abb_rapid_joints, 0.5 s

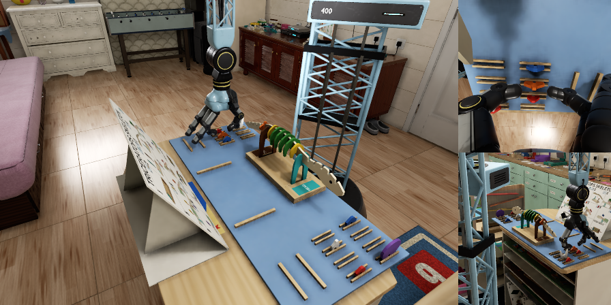R joints 39 62 0 118 3 0 -7, 457 -318 826, 0 0 -100, 82 -57 1, 44, tips 0 -34 158, 30 123 158, 0 32 160, -30 125 157. Torso joints 728. Base. Camera 1263 129 1348, -74 -38 -56, -46 89 -1
MoveAbsJ [38.6,62.1,-0.1,117.5,2.6,0.1,-6.7], vmax, fine, tool0;
g_MoveTo 43.5;
Set_thumb [0.0,-34.3,157.9];
Set_index [30.3,123.5,158.2];
Set_middle [0.0,32.5,159.9];
Set_ring [-30.3,124.9,156.6];
Set_torso [727.6];
Set_base [0.0,0.0,0.0];

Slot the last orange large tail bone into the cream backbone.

MoveAbsJ [39.4,63.9,0.5,116.5,2.3,-0.6,-6.9], vmax, fine, tool0;
g_MoveTo 43.4;
Set_thumb [0.0,-34.5,157.9];
Set_index [30.3,125.0,157.4];
Set_middle [0.0,32.6,160.7];
Set_ring [-30.3,125.8,156.1];
